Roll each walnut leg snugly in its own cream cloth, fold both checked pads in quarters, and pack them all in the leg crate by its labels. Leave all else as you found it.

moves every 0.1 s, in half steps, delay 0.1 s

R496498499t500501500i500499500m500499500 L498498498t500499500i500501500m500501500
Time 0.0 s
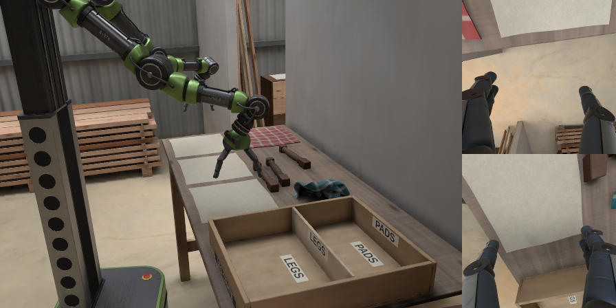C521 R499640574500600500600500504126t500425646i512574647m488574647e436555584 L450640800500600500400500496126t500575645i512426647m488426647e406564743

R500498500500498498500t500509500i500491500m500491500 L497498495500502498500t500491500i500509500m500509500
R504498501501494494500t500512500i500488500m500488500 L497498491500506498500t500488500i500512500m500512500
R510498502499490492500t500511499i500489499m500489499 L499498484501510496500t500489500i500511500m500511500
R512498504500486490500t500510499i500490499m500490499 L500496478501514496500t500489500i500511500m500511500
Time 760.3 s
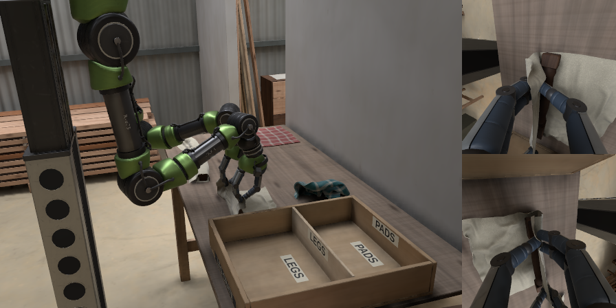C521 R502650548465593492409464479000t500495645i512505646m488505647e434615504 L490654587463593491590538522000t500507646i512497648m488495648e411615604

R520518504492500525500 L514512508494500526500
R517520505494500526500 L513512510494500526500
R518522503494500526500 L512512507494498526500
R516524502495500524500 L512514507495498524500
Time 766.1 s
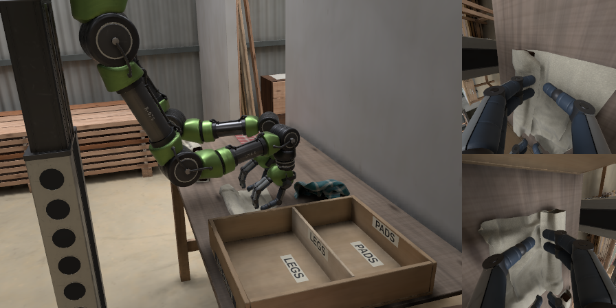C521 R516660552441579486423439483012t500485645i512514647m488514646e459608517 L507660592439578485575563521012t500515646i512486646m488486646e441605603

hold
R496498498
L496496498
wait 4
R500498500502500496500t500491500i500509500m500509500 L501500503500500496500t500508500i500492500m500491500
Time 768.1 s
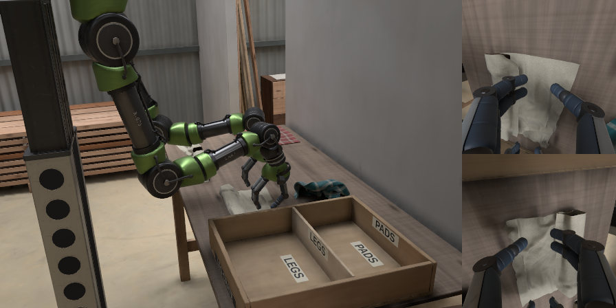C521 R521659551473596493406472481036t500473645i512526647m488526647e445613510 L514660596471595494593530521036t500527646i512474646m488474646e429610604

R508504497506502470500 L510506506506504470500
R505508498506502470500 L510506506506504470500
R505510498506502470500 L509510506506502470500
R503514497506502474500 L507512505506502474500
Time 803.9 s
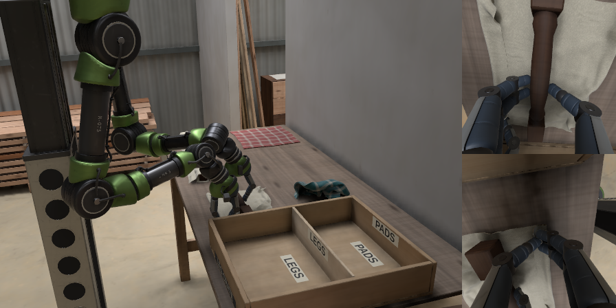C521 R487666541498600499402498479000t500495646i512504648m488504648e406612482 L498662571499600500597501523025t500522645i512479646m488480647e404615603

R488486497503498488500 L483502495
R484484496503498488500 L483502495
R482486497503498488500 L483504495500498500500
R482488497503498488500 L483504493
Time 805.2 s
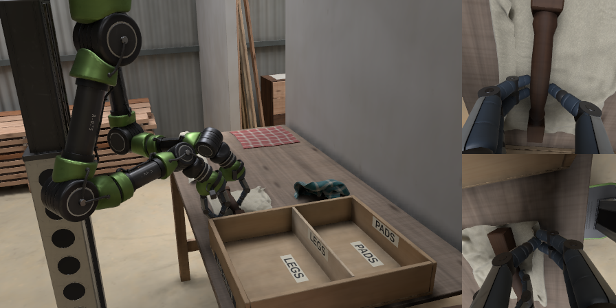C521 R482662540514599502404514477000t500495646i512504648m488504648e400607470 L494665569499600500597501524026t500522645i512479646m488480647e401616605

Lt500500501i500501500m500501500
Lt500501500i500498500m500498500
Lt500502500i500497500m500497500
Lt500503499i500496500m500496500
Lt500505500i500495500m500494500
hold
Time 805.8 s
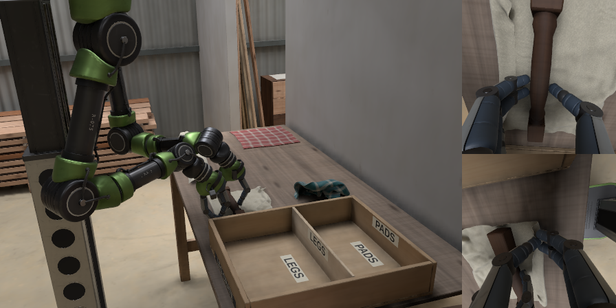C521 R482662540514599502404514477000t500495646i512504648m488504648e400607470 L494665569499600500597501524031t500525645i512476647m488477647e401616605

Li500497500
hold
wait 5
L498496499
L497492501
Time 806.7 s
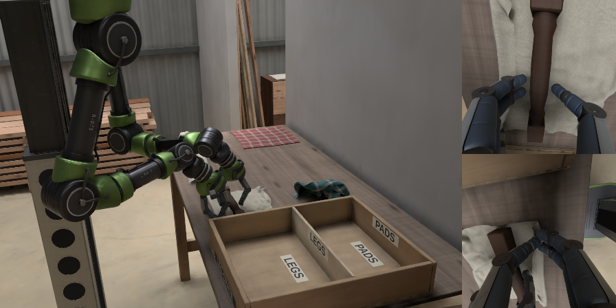C521 R482662540514599502404514477000t500495646i512504648m488504648e400607470 L494665569499600500597501524040t500529645i512472647m488472647e401616605

L497482501
L497474501
L497468503
L494464504501500498500
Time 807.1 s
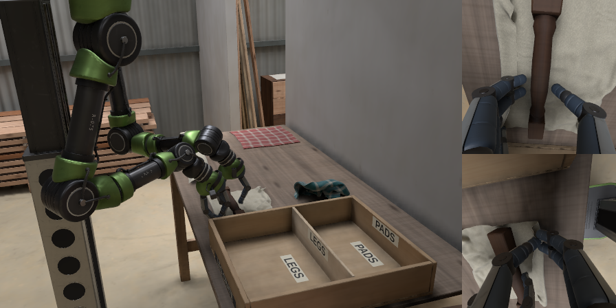C521 R482662540514599502404514477000t500495646i512504648m488504648e400607470 L494663570499600500597501524040t500529645i512472647m488472647e401616605

L487466512
L479468520502498496500
L472472527
L465476533502498496500
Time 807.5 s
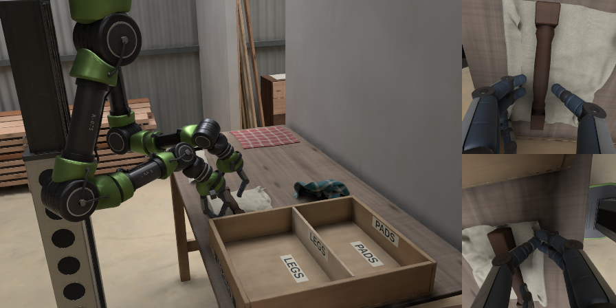C521 R482662540514599502404514477000t500495646i512504648m488504648e400607470 L492658571500600501597500524040t500529645i512472647m488472647e399616605

L460482534502498496500
L460488534502498496500
L461494532502498496500
L460498529
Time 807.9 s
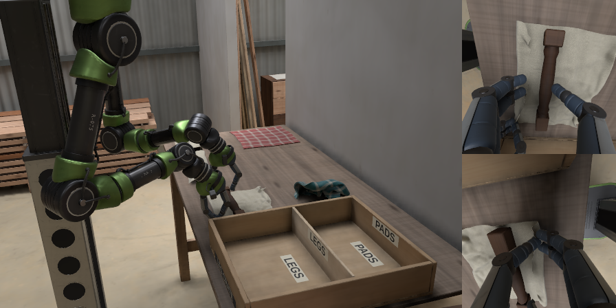C521 R482662540514599502404514477000t500495646i512504648m488504648e400607470 L486654576502600501597498526040t500529645i512472647m488472647e392615609

L459500526500500496500
L460502525
L460504525502500496500
L463504522
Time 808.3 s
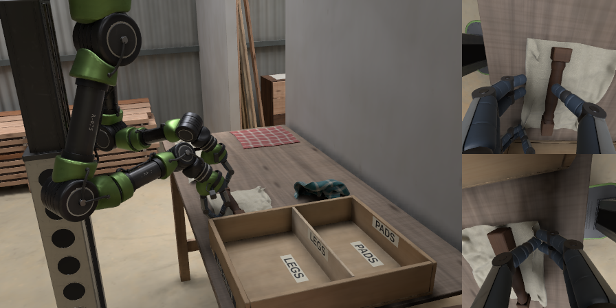C521 R482662540514599502404514477000t500495646i512504648m488504648e400607470 L480654581504600502596496526040t500529645i512472647m488472647e384614613

L467506517
L476504512501500498500
L482504508
hold
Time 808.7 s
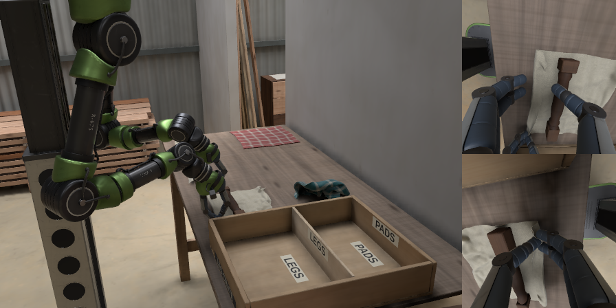C521 R482662540514599502404514477000t500495646i512504648m488504648e400607470 L474655584505600502596494526040t500529645i512472647m488472647e378613616

hold
hold
hold
R496494500501500498500
R496490500
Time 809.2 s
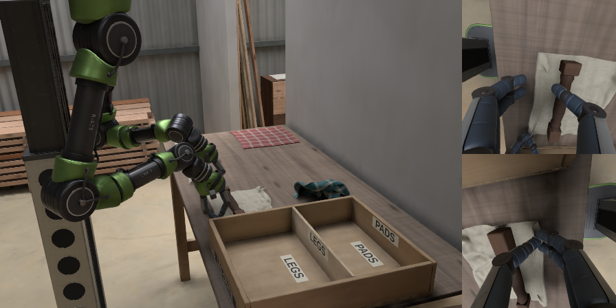C521 R482662540514599502404514477000t500495646i512504648m488504648e400607470 L473655585506600502596494526040t500529645i512472647m488472647e377613617

R494484500502500496500
R496478500502500494500
R497474501502500496500
R501474503500500500500
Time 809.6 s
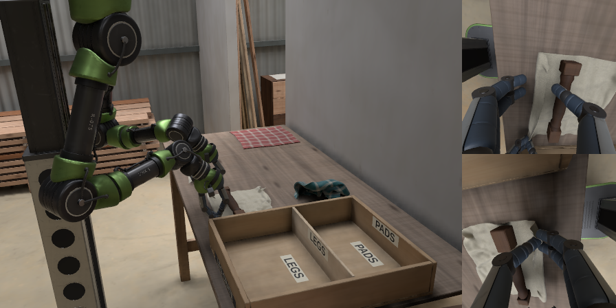C521 R482659540517599503404517478000t500495646i512504648m488504648e400606468 L473655585506600502596494526040t500529645i512472647m488472647e377613617

R507476505498500504500
R512476507498500506500
R517478507499500508500
R519480508
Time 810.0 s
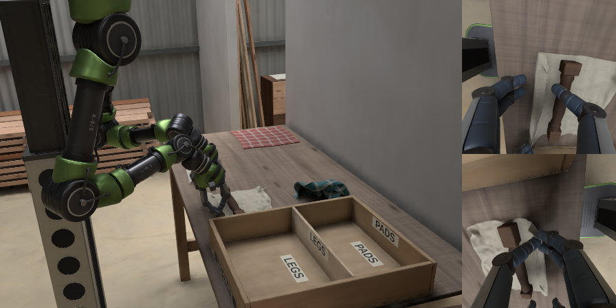C521 R483655541515599503404515478000t500495646i512504648m488504648e401607470 L473655585506600503596494526040t500529645i512472647m488472647e377613617

R519482508500500506500
R515488506498500504500
R511492505
hold
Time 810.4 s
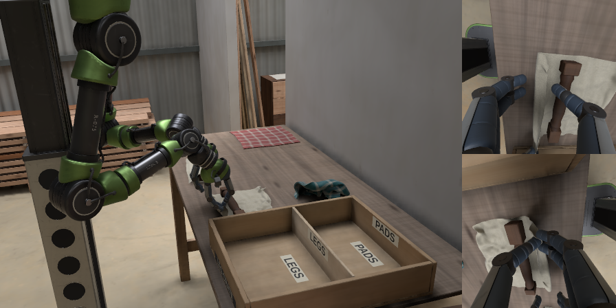C521 R486653542511599502403512478000t500495646i512504648m488504648e402609475 L473655585506600502596494526040t500529645i512472647m488472647e377613617

hold
hold
Lt500497500i500503500m500503500
L500500496t500496499i500503499m500504499
L501500492498500499500t500498500i500502500m500503500
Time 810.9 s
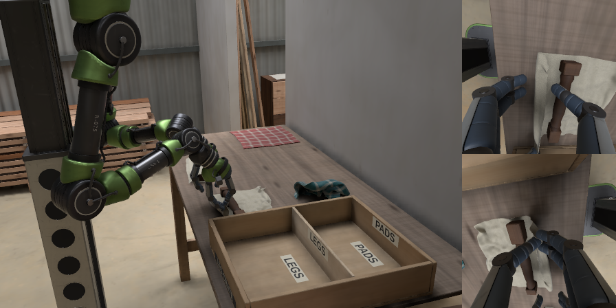C521 R486653542511599502403511477000t500495646i512504648m488504648e403609476 L473655585506600502596494526037t500527645i512473647m488473647e377613617

L503500488t500496499i500504499m500504499
L503500486t500500501i500500501m500501500
L503500486497500501500m500499500
L503500486
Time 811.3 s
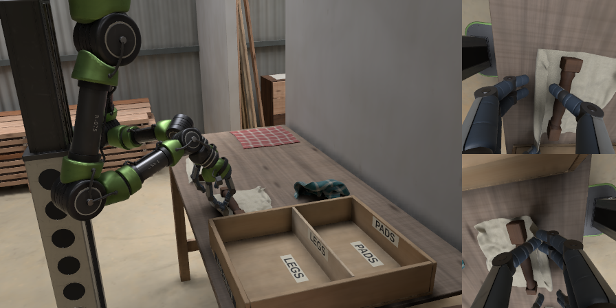C521 R486653542511599502403511477000t500495646i512504648m488504648e403609476 L474656583506600502596494526032t500525645i512475647m488476646e378613617

L505502487t500501500
L506502485496500498500
L504500484
L503500486
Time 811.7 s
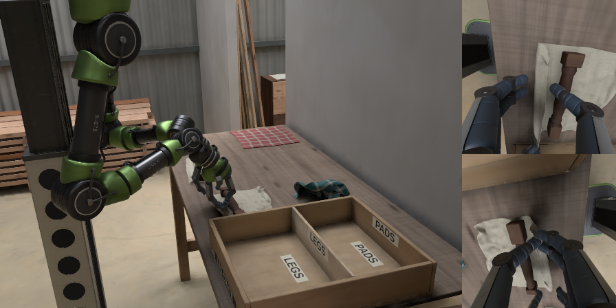C521 R486653542511599502403511477000t500495646i512504648m488504648e403609476 L475656580506600500596494526035t500526646i512474647m488475646e379613616

L503500486498500499500
L503502486
L503502486497500501500
L503504486496500500500
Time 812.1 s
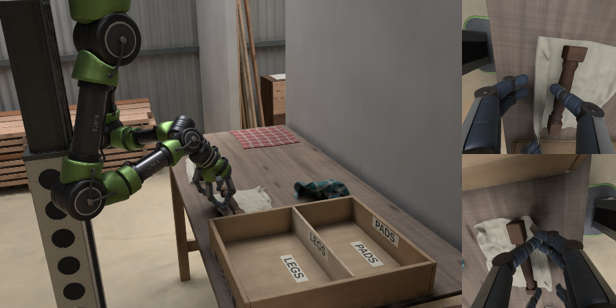C521 R486653542511599502403511477000t500495646i512504648m488504648e403609476 L476656578506600499596494526035t500526646i512474647m488475646e381614616

L503504486
L503504486
L503502486496500498500
L505502489
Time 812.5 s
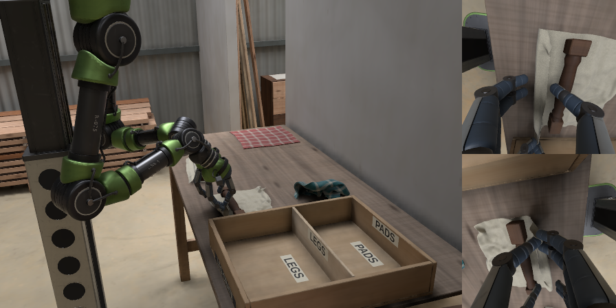C521 R486653542511599502403511477000t500495646i512504648m488504648e403609476 L477657576506600497596495526035t500526646i512474647m488475646e382614615

L505504489496500498500
L505506489
L503506488496500500500
L503506488
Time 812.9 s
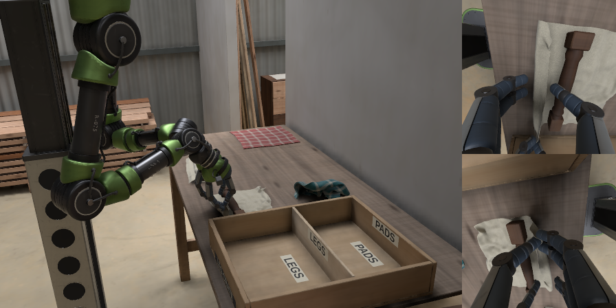C521 R486653542511599502403511477000t500495646i512504648m488504648e403609476 L478658574507600495596495526035t500526646i512474647m488475646e383614615

L503506488496500500500
L503508488
L504508491496500498500
L504508491496500498500
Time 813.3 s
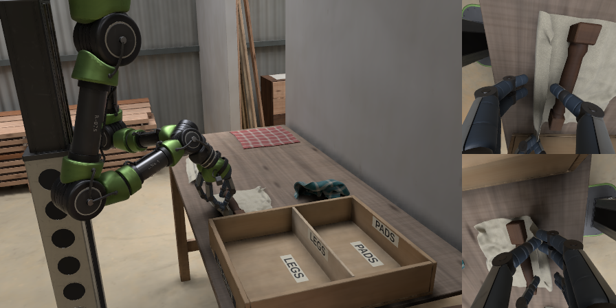C521 R486653542511599502403511477000t500495646i512504648m488504648e403609476 L478659572506600493596496527035t500526646i512474647m488475646e384614614

L503510493496500498500
L503512493496500498500
L502512494
L502512496
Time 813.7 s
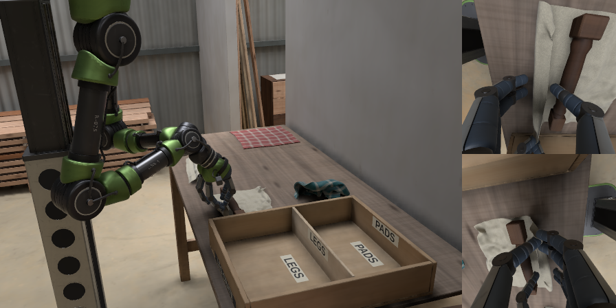C521 R486653542511599502403511477000t500495646i512504648m488504648e403609476 L479661570507599491596496527035t500526646i512474647m488475646e384614614

L500512496498500499500
L500514496
L500514496496500498500
L501514498
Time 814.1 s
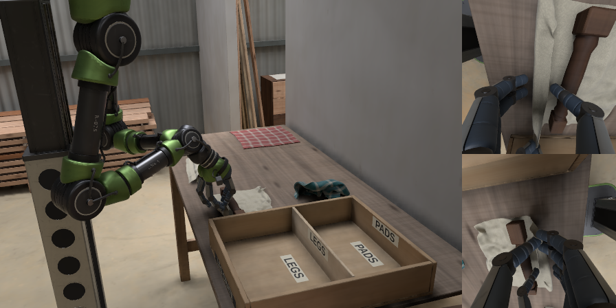C521 R486653542511599502403511477000t500495646i512504648m488504648e403609476 L479663570507599490596496527035t500526646i512474647m488475646e384614614

L501514498
L500512500
hold
hold
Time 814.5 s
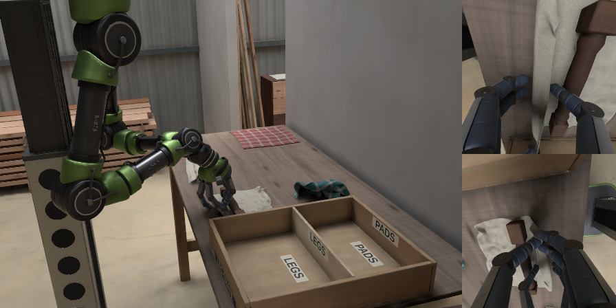C521 R486653542511599502403511477000t500495646i512504648m488504648e403609476 L479665569508599489596495527035t500526646i512474647m488475646e384614614

hold
L494500498499500502500
L488500497498502504500
L482498497498502506500
L479498498498502506500
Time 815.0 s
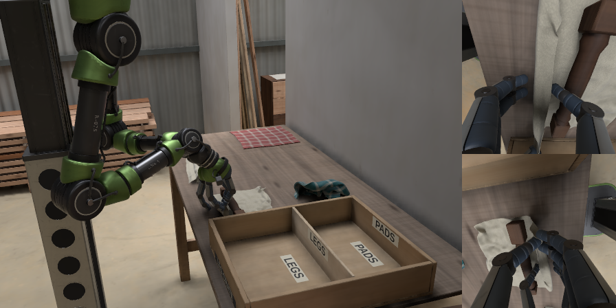C521 R486653542511599502403511477000t500495646i512504648m488504648e403609476 L479666569507599489596497526035t500526646i512474647m488475646e384614614

L479500498498500506500
L481500499498500506500
L486500498
hold
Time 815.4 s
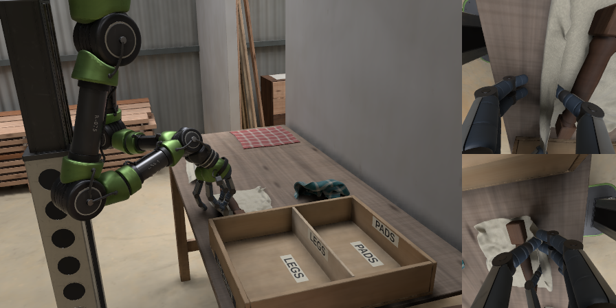C521 R486653542511599502403511477000t500495646i512504648m488504648e403609476 L475666569503599487597500526035t500526646i512474647m488475646e383614615

hold
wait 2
L498500504502500501500
L497500507
L492500514504500502500
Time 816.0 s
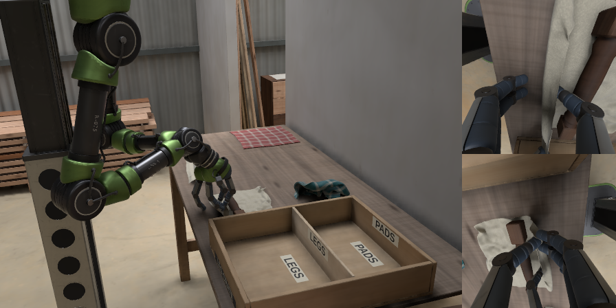C521 R486653542511599502403511477000t500495646i512504648m488504648e403609476 L475666569503599487597501526035t500526646i512474647m488475646e382614615

L489500521506500502500
L488500525508500501500
L489500528508500501500
L489500528508500501500
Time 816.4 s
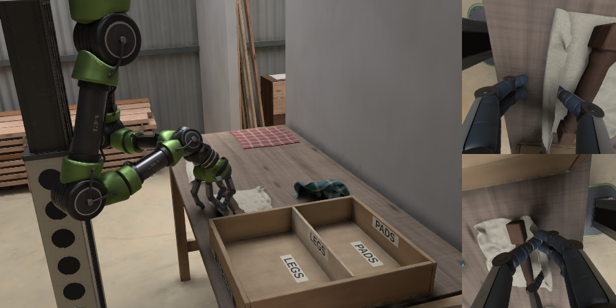C521 R486653542511599502403511477000t500495646i512504648m488504648e403609476 L473666572502600491597501526035t500526646i512474647m488475646e381614616

L488500530507500503500
L488498530507500503500
L489498528507500503500
L489498526508500501500
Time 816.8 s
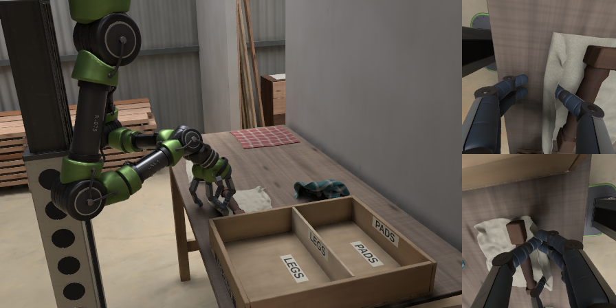C521 R486653542511599502403511477000t500495646i512504648m488504648e403609476 L471666577500600495597501526035t500526646i512474647m488475646e379613617

L491500527510500502500
L493500523
L493500517506500502500
hold
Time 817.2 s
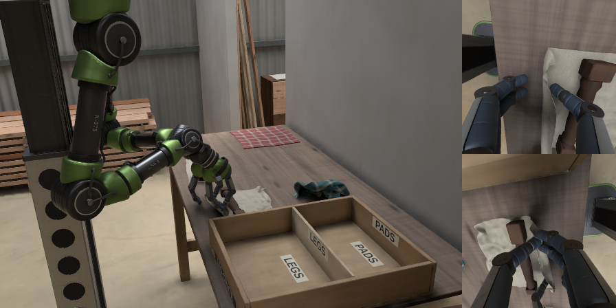C521 R486653542511599502403511477000t500495646i512504648m488504648e403609476 L470666581499600499597501526035t500526646i512474647m488475646e377613617

L496500505
hold
hold
L500498500
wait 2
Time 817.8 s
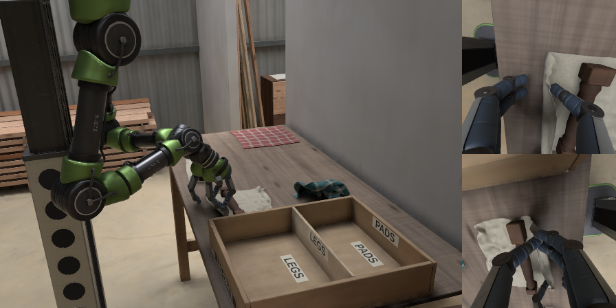C521 R486653542511599502403511477000t500495646i512504648m488504648e403609476 L470666582499600500597501526035t500526646i512474647m488475646e377613617

hold
Lt500496500i500505499m500504500
L500498500t500495500i500506499
L502498501t500495500i500506500m500504500
L506498502t500495500i500505500m500504500
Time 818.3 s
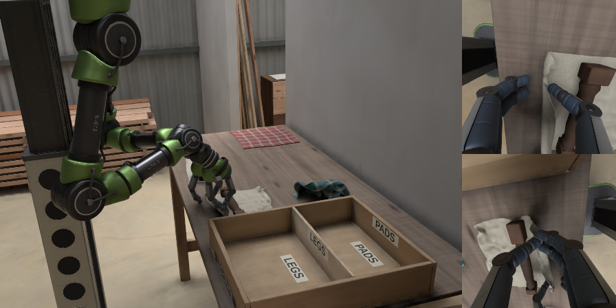C521 R486653542511599502403511477000t500495646i512504648m488504648e403609476 L470666582499600500597501526027t500523646i512479646m488478646e377613617

L506496502t500495500i500505500m500504500
L506496502t500495500i500505500m500504500
L506496502t500495500i500505500m500504500
L506496502t500495500i500505500m500504500
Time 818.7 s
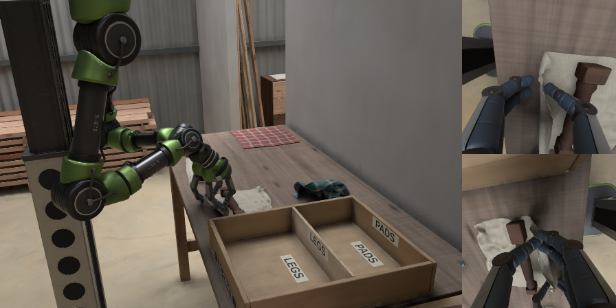C521 R486653542511599502403511477000t500495646i512504648m488504648e403609476 L471665583499600500597501526016t500517646i512484647m488482646e377613616

L506496502t500495500i500505500m500504500
L506496502t500495500i500505500m500504500
L506496502t500495500i500505500m500504500
L506496502t500495500i500505500m500505500
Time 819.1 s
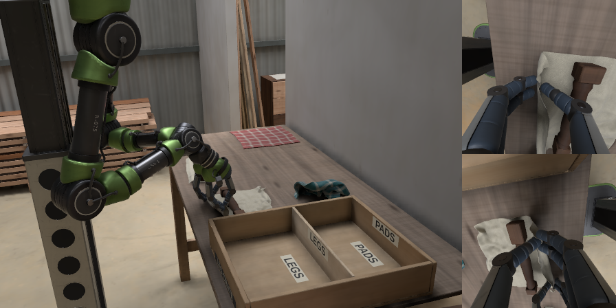C521 R486653542511599502403511477000t500495646i512504648m488504648e403609476 L472665583499600500597501526005t500511646i512490647m488487646e378613616

L506496502t500495500i500505500m500505500
Lt500495500i500505500m500505500
Lt500495500i500506500m500505500
Lt500495499i500506499m500505500
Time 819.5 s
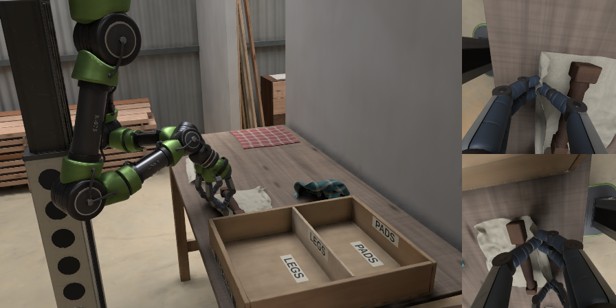C521 R486653542511599502403511477000t500495646i512504648m488504648e403609476 L473664584499600500597501526000t500506646i512494648m488492647e379613615

Lt500495499m500505500
Lt500497498i500504498m500506499
Lt500495498i500506498m500503499
Lt500491496i500509496m500505497
Lt500488494i500511495m500507496
Lt500487494m500508496
Li500511495
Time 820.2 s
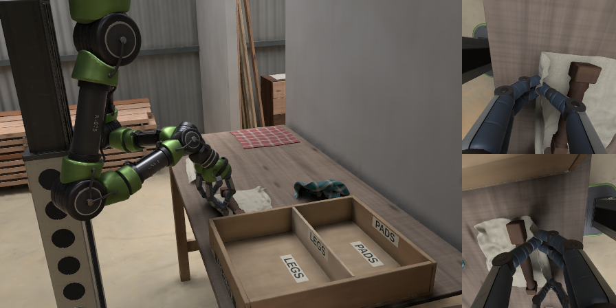C521 R486653542511599502403511477000t500495646i512504648m488504648e403609476 L473664584499600500597501526000t500505646i512495648m488495647e379613615

hold
R500498500 L500498500501500498500
R504496500499500502500 L500494500
R508494501498500504500 L500488500
R512492503499500508500 L500482500501500498500
R516490504498500510500 L502476501502500496500
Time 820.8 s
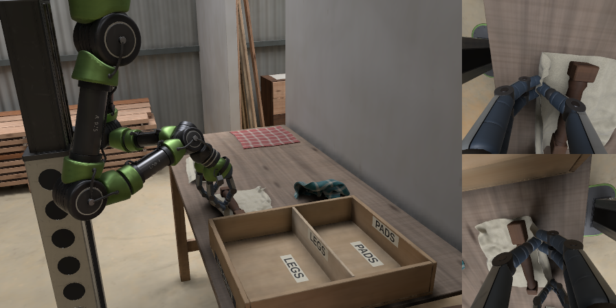C521 R487652542510599501403510477000t500495646i512504648m488504648e404610477 L473663584499600501597500526000t500505646i512495648m488495647e379613615

R520490504497500512500 L504470502
R524490505497500514500 L509466504502500496500
R524492505496500516500 L516462504500500500500
R526492506495500517500 L524462505498500504500
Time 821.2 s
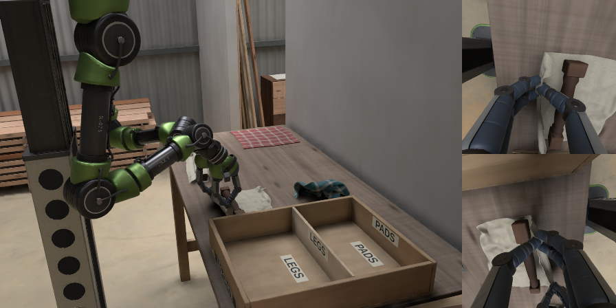C521 R491651543503600500403503477000t500495646i512504648m488504648e407612483 L474658584501600501597498526000t500505646i512495648m488495647e379613615

R526494506494500519500 L529466508497500507500
R524496505496500520500 L533474509498500510500
R521498506496500520500 L531482508496500516500
R521498506496500520500 L529488508494500519500
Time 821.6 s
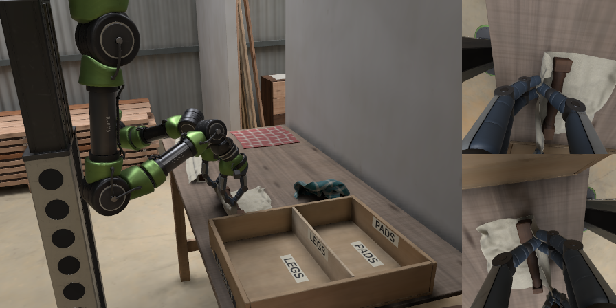C521 R495650544492600497403491478000t500495646i512504648m488504648e414614491 L479653585497600500597503526000t500505646i512495648m488495647e384615612

R521498506494500519500 L527492507494500521500
R519498506494500519500 L526494506495500522500
R519498506494500519500 L524496505495500522500
R517500505496500520500 L523496507495500522500
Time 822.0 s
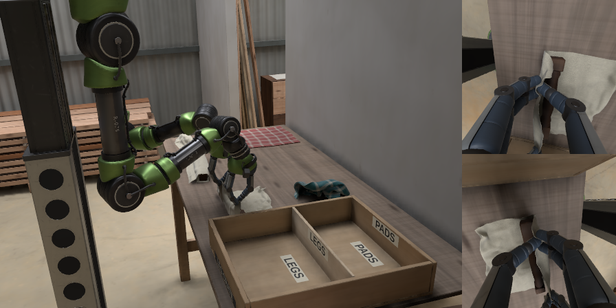C521 R498650545480598494405479478000t500495646i512504648m488504648e422615497 L484652586485599497595516526000t500505646i512495648m488495647e394616607

R518504503496500520500 L521498506494500521500
R517506505496500520500 L521502506494500521500
R517508505496500520500 L519504506494500521500
R517510505494500519500 L519506506495500522500
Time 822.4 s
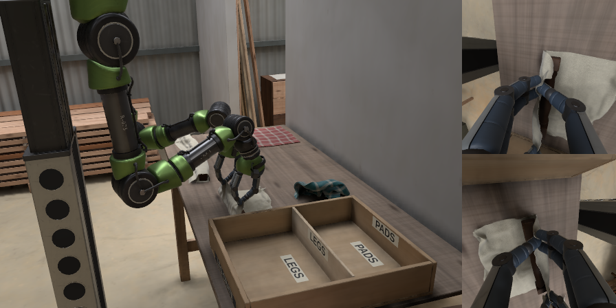C521 R501651546469595492408468479000t500495646i512504648m488504648e430615502 L488652587472596493592529525000t500505646i512495648m488495647e404615605

R516512504494500519500 L519508506495500524500
R516514504495500517500 L517510505493500523500
R514514503497502518500 L517512505494500521500
R514514503496502520500 L516512504494500521500
